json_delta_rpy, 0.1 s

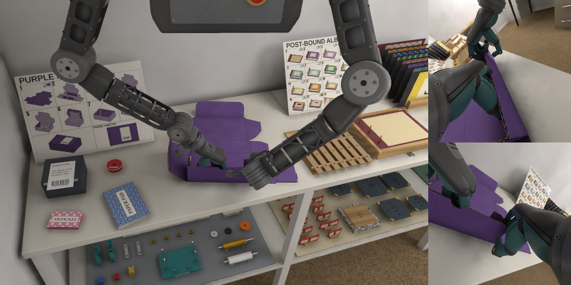R -44 -123 35, 22 -6 -97, 94 -26 23, 14, tips 17 27 106, 17 70 108, 6 43 72, -10 40 66. L -22 8 17, -2 -2 -100, 8 100 -2, 49, tips 15 2 124, 14 -80 126, 7 -45 64, -10 -43 57. Base. Camera -860 83 908, 75 -6 -66, -6 -100 3

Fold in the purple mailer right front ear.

{"right": {"position": {"x": -1.2, "y": 4.4, "z": 1.2}, "rotation": {"roll": -0.2, "pitch": 0.4, "yaw": 1.8}, "grip": 0.13, "thumb": {"thumb_x": -0.5, "thumb_y": 1.1, "thumb_z": 0.0}}, "left": {"grip": 0.34}}
